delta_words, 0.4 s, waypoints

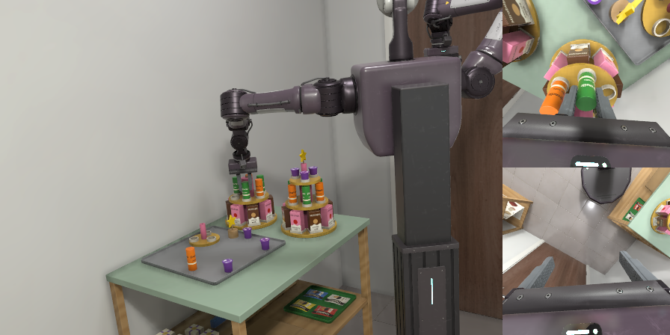R 679 208 1918, 0 100 0, -100 0 -1, 110. L -81 563 2009, 0 98 21, -100 0 3, 29. Base. Camera 730, -2 23 97, 99 10 0

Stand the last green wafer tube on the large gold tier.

R near 1 tipaway 0 L right 0 tipaway 0 open 15 B500500500
